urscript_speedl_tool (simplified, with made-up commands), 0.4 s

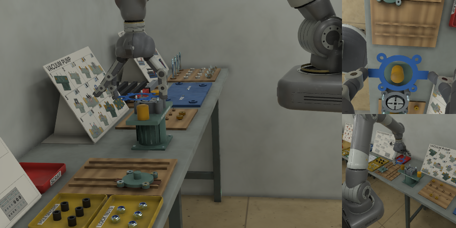R -115 338 1447, -2 100 0, -98 -1 17, 121, tips 0 -74 176, 30 115 165, 0 70 178, -30 116 164. Base. Camera 541, -2 27 96, 100 6 0

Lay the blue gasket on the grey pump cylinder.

speedl(in_tool([-0.194, -0.003, -0.026, 0.01, 0.00, 0.03]), a=5)
rq_move(78)
set_thumb([0.000, 0.000, 0.000])
set_index([0.000, 0.000, 0.000])
set_middle([0.000, 0.000, 0.000])
set_ring([0.000, 0.000, 0.000])
set_base([0.000, 0.000, 0.000])
